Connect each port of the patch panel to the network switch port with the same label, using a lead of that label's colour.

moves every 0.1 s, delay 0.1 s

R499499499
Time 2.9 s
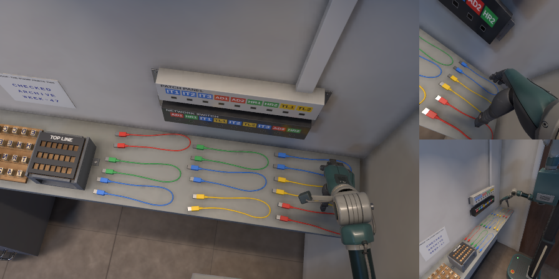C567 R579773329500600499514501599096t515488623i521606624m504606625r487607622l472604602e588738224

R497502486
R494507467
R492511453
R491511449
R491512450
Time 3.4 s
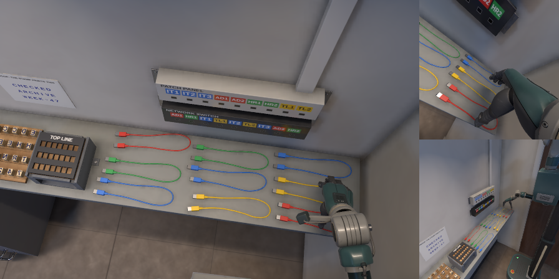C567 R577776312500600499514501599096t515488623i521606624m504606625r487607622l472604602e586734206

R491512451
R492512451
R492512451
R494509464
R497504484
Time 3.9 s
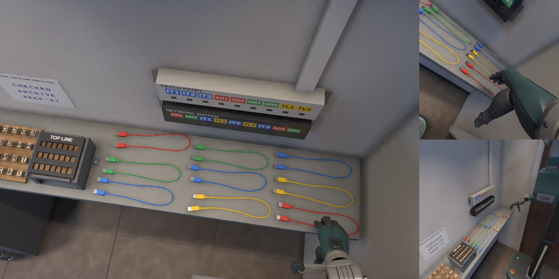C567 R573782287499600500514501599096t515488623i521606624m504606625r487607622l472604602e579723182

R499501498
hold
hold
hold
R498500500
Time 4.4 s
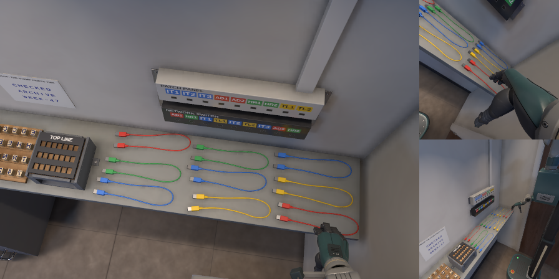C567 R573782286499600499514501599096t515488623i521606624m504606625r487607622l472604602e579723181

R497500501
hold
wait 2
Rm500498500
Ri498500500m500481499r500489501l500498501
Ri496500500m500456485r500458494l502476507
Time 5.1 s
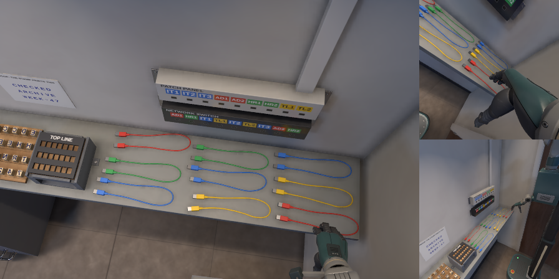C567 R573782286499600499514501599096t515488623i521606624m504605625r487606622l472604602e579723181

Ri495500500m502445462r502437467l506446496
Rm502460457r503450448l507440468
Ri498500500m502483470l505462455
Rl501489465
Rm500499494l500500486
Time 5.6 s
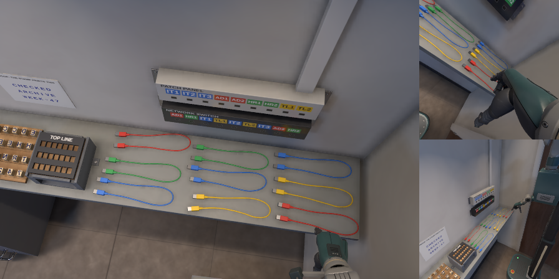C567 R573782286499600499514501599071t515488623i516605624m506544580r490539572l479537570e579723181

Rm500500495r500501495l500501494
B499503500
B496510500
B491520500
B487531500
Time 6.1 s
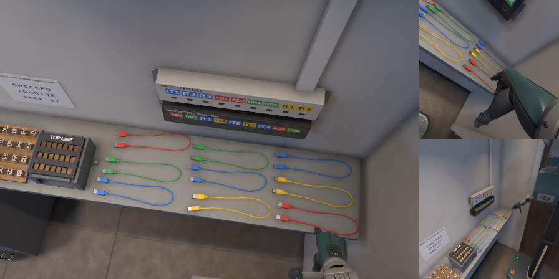C567 R571783286499600499514501599072t515488623i515606624m506544574r490540566l478539560e574723180

B483541500
B480549500
B478554500
B476558500
B475561500
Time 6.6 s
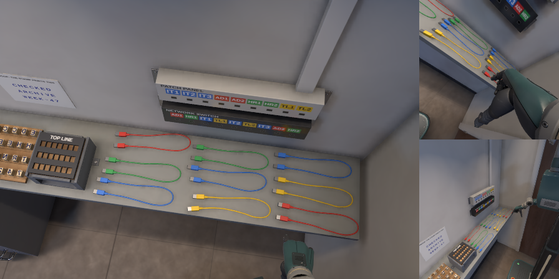C567 R544782279500600499514501599072t515488623i515606624m506543574r490540566l478539560e547723173

B474563500
B474563500
B475560500
B477556500
B479551500
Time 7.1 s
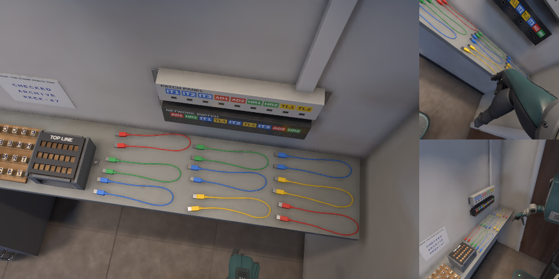C567 R510782270500600499514501599072t515488623i515606624m506543574r490540566l478539560e513723164

B482544500
B485536500
B489526500
B493516500
B497506500
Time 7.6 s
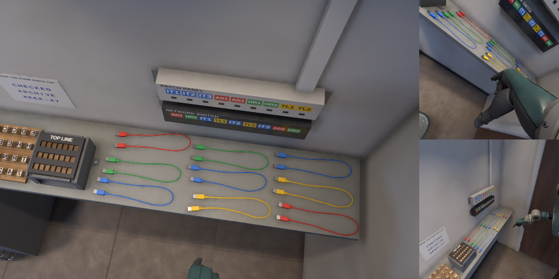C567 R489782265500600499514501599072t515488623i515606624m506543574r490540566l478539560e495723160

hold
hold
hold
hold
hold
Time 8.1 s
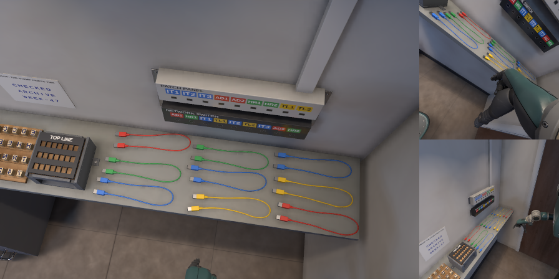C567 R489783265499600499514501599072t515488623i515606624m506543574r490540566l478539560e495723160

hold
hold
hold
hold
R499504500e501503500
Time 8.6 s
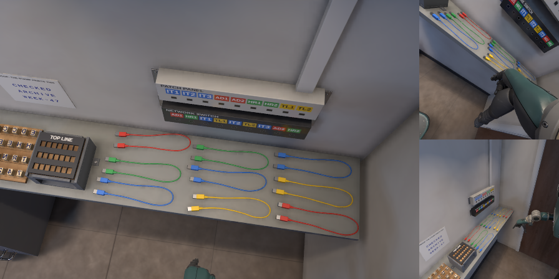C567 R489782265499600499514501599072t515488623i515606624m506543574r490540566l478539560e494723159

R498510500e501510500
R498517500e501517500
R499523501e501521500
R500528501e500522501
R499525501e500521500
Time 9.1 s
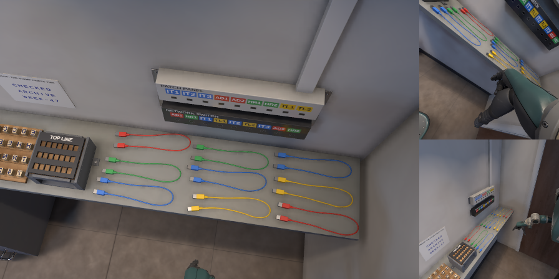C567 R488793265499600499514501599072t515488623i515606624m506543574r490540566l478539560e494732160

R499521500e501520500
R499519500e501520499
R499520500e501520499
R499521500e501520500
R499521500e502520500
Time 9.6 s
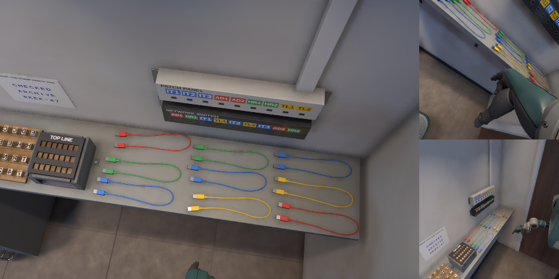C567 R488804264499600499514501599072t515488623i515606624m506543574r490540566l478539560e494743160

R499520500e502520500
R499520501e501520500
R499517501e502519500
R499511500e503516499
hold
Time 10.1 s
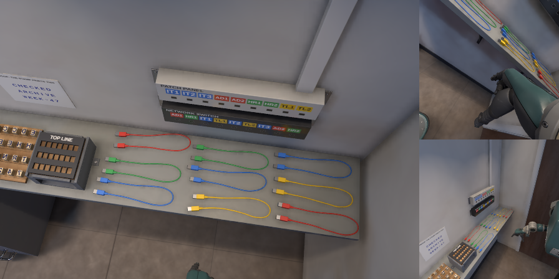C567 R488813265499600499514501599072t515488623i515606624m506543574r490540566l478539560e494754159

hold
R499500501
hold
hold
R499500501
R501499506501501501500
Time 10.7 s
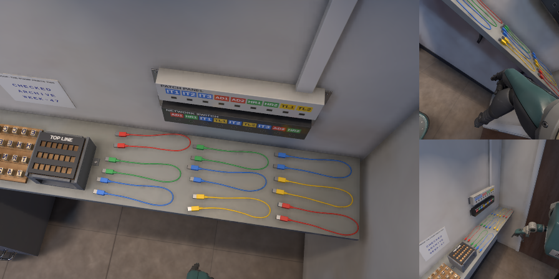C567 R488814265499600499514501599072t515488623i515606624m506543574r490540566l478539560e494754160

R505496516504503502500e507503509
R512491530508506504500e512506516
R518486543511509506500e516509524
R523478555514511509500e519511532
R529468564517512511500e522510538
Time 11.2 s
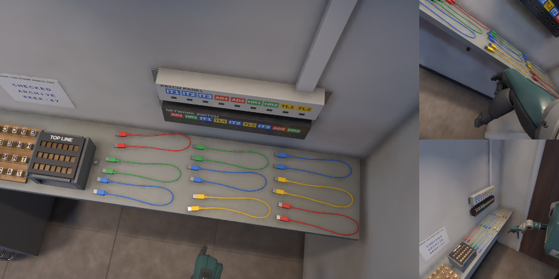C567 R496807283491598516527487596072t515488623i515606624m506543574r490540566l478539560e501759170

R534457569520513513500e524507542
R537447569522513514500e525504544
R538439566522513515500e524500544
R539432560522512515500e523496542
R538430552522511515500e521493538
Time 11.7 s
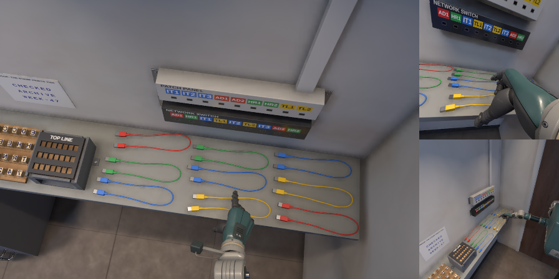C567 R515778321475580554554465577072t515488623i515606624m506543574r490540566l478539560e514760193

R534433541520509514500e518491533
R528440530517506512500e515491526
R521452520513505509500e511493519
R514469511509503506500
R506485504
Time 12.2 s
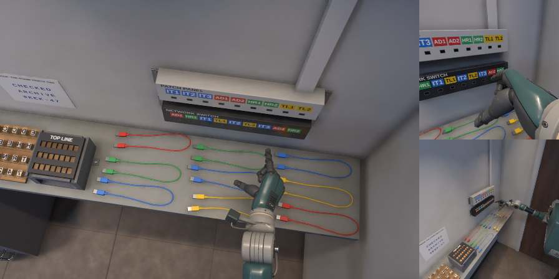C567 R529749337468557576569459559072t515488623i515606624m506543574r490540566l478539560e521756206

hold
R498499499
hold
hold
hold
hold
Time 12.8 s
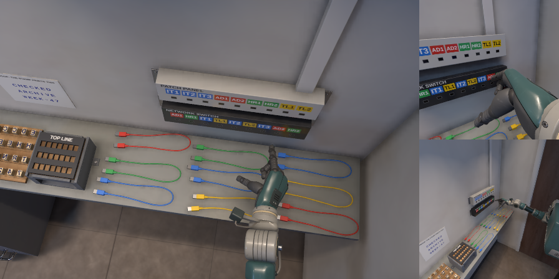C567 R530748337468556577569458559072t515488623i515606624m506543574r490540566l478539560e521756207

R499499498
hold
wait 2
R486512503496494501500t500503501i500497501
R474524506492487502500t500509502i500492502
R469529507490484502500t500511501i500489501
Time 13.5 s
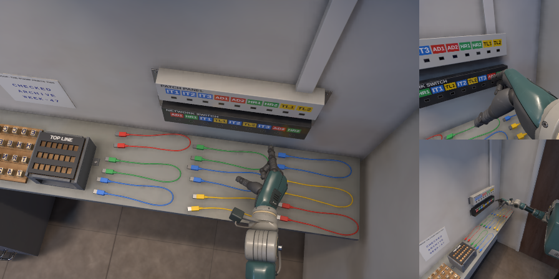C567 R526752338463558572566462565069t515489624i515604624m506543574r490540566l478539560e525751207

R470529507489484502500t500512500i500487500
R469529507489483502500t500510500i500489500
R470529507489483502500t500511500i500488500e516474523
R471529507489484502500t500513500i500487500e505489526
R470530508489484503500t500511500i500488500e495504528
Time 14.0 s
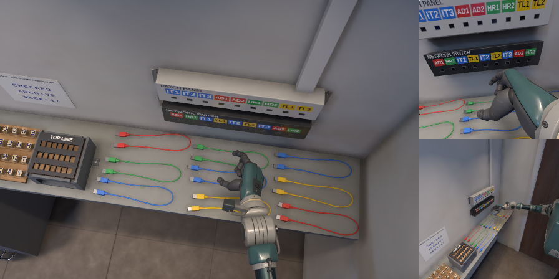C567 R510769341442568545544479587041t515508625i515583625m506543574r490540566l478539560e534739217

R471531512489484503500t500510500i500488500
R474533516490485502500t500509500i500490500
R482532523492487501500t500509500i500495500
R491530527494490501500t500502499i500495499
R498527530496493501500t501516496i502481495m500500498r500500498l501501498
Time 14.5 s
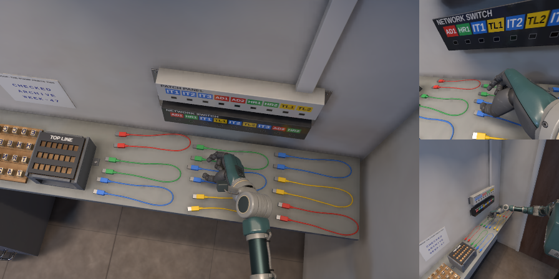C567 R498786349431571516520497598018t515523625i516569625m506543574r490540566l478539560e523747238

R502524528497495500500t500503500i500499500m500501500r500500499l500501500
R501514517t501513497i501490497m500500499r500500499l500500499
Rt499495501i498509502m500500501r500500501l500500501
R501500498500500499500t499495501
Rt499493502
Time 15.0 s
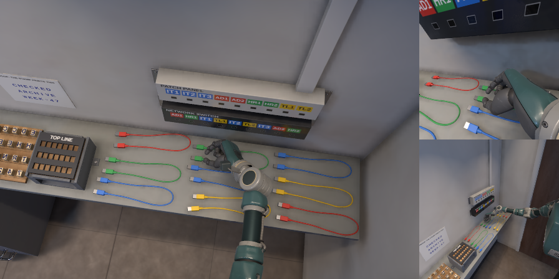C567 R498794359430570509513501599006t516531623i516561624m506544574r490540566l479539559e516748250

hold
R497500500
R492505501500501500500i500501500
R487511503499502500500
R486514503
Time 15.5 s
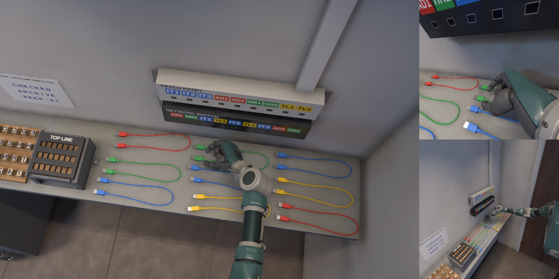C567 R496796359430570509514501599014t515526624i515567625m506544574r490540566l479539560e514749251

R489512503500501499500
R493511501
R496510499
R498505499
R499501499
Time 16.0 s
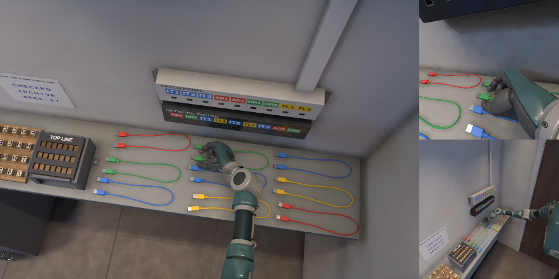C567 R493802361430571509515502599014t515526624i515567625m506544574r490540566l479539560e511751253

hold
hold
R498501498500499500500t500505500i500497500
R498501497500497500500
Rt499505500i500496500
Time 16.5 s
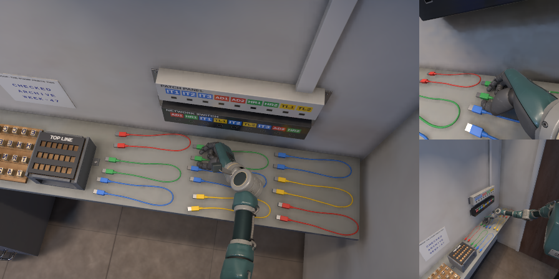C567 R493802360430571508513502599010t516529625i515565625m506544574r490540566l479539560e510751253

R498501498500499500500t499505500i500496500
Ri500496500
Rt499505500i500496500
Rt499505500i500495500
R499499497t498506500i500495500
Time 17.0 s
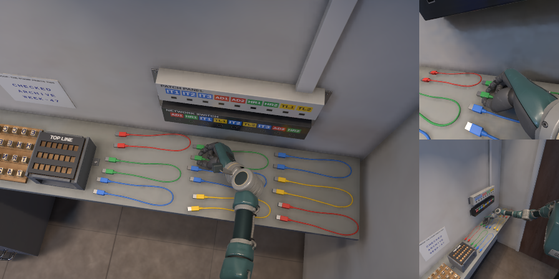C567 R492802360430571508512501599003t516534625i516561626m506544574r490540566l479539560e510751253

R498489490500503500500t499504498i500496498
R497477481500506500500t500509496i502491496m500500498r500500498l500500498
R498468470500510500500t502510496i502490496m500500497r500500497l501500497
R498466462499514500500t502512496i502489497m500500497r500500497
R503468464499516500500t502513496i502488496m500500497r500500497l501501497e535478454
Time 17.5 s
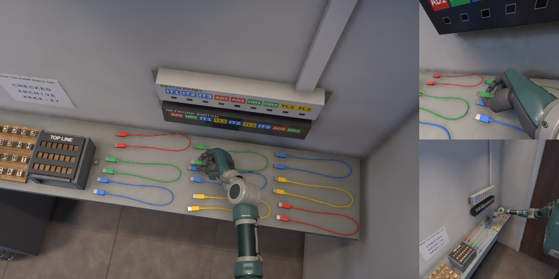C567 R493792349432572517527502596001t516536624i516560625m506544571r490540563l479539557e524748235

R510471471500517501500t502514495i502487495m500500497r500500497
R519475480500518501500m500500497r500500497l500500498
R525478486499518501500m500500497r500500497l500500498
R529480490499519501500
R530481491499519501500t501509497i501491497m500500497r500501497l500501498
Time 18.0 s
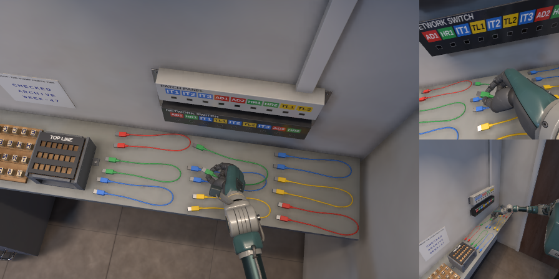C567 R504779340441572538557503582001t516536624i516560625m506544567r490540559l479540554e533741219

R530481490499519500500t501510497i501489497m500500497l500501498
R530481490500519500500t501512496i501488496m500500497
R530482491500518500500t502513496i502486496m500501498r499501499l500501499
R530482492499518500500l500501499
R530482492499519500500t502511496i502489496m500501499r499501499e502497495
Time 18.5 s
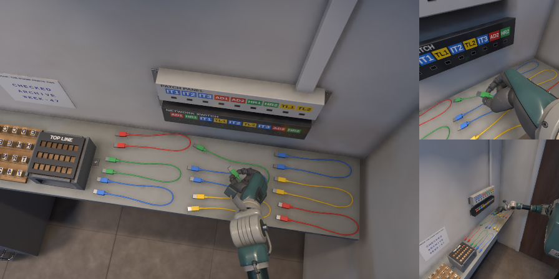C567 R522769336458572555582504558001t516536624i516560625m506545563r490541557l478542551e533740212

R529482491499519500500t501513496i502487495r500502499
R529482491499519500500t501511496i502489496
R529481492499519500500t501510497i501490497
R530481493499519499500t501511496i502489496
R530482494499519499500t501513496i502488496
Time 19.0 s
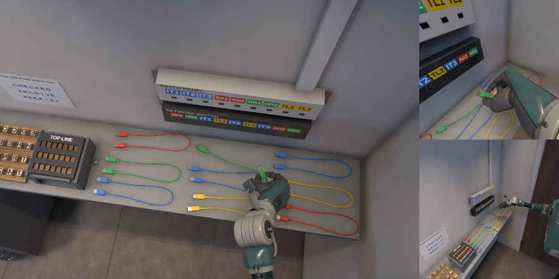C567 R540760332479573565597505526002t516536624i516560625m506545563r490543556l478542551e534740213

R528484500499519500500i502487495
R525485508500518500500t501511496i502489496
R519489520500516499500t501513496i502488496
R513494530499514499500t501508498i501492498e488505546
R507496536499512500500t501507498i501493498e485502550
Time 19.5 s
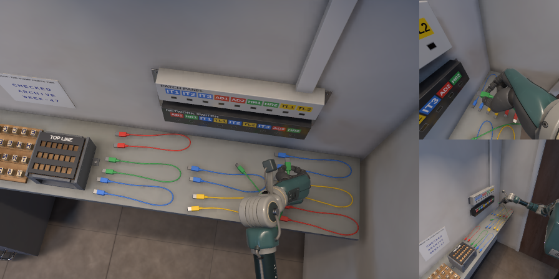C567 R553754339500574567600504495002t516536624i516560625m506545563r490543556l478542551e530743229

R504497536500509500500t501506498i501493498m500499501r500500501
R501499523500505499500t501508498i501492498
R499499507t501509497i502490497
Rt500508498i501492497m500501499r500500499
Rt500505499i501494498m500501500
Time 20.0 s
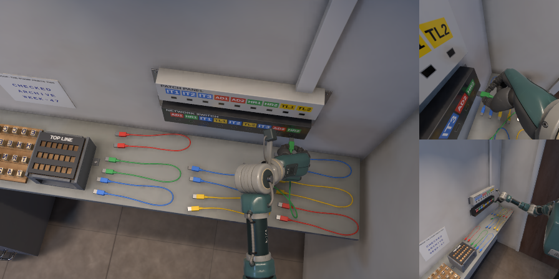C567 R555753350506574567599504486002t517536624i516560625m506545563r490543557l478542551e525743241

Rm500500501r500499500l500499501
Rr500499501
R498499501t501506498
hold
hold
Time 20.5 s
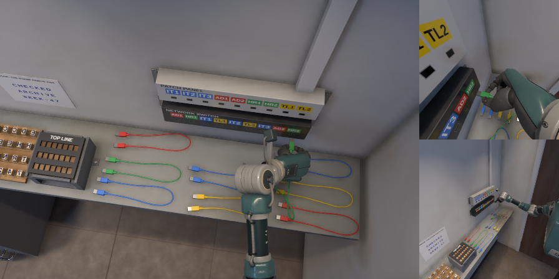C567 R554753350506574567599504486002t517535624i516560625m507545564r490542557l478541552e525743242

hold
hold
hold
hold
hold
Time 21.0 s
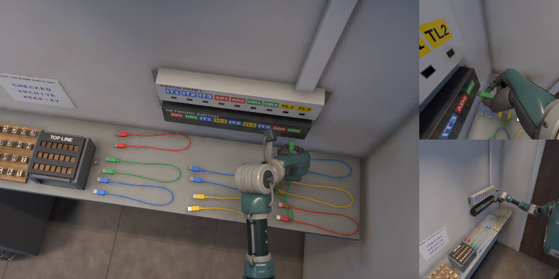C567 R554753350506574567599504486002t517535624i516560625m507545564r490542557l478541552e525743242

hold
R499500501502499497500
R499501504504497495500
R499501504503498496500
R499500503
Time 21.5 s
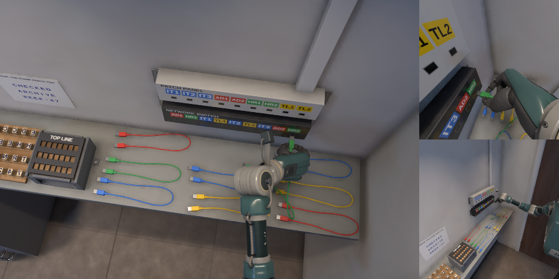C567 R555754352508572569599500489002t517535624i516560625m507545564r490542557l478541552e524744241

R499499503
R499499503
R499499502
R499499502
Rt501507498i501493498m500500501r500500501l501500501
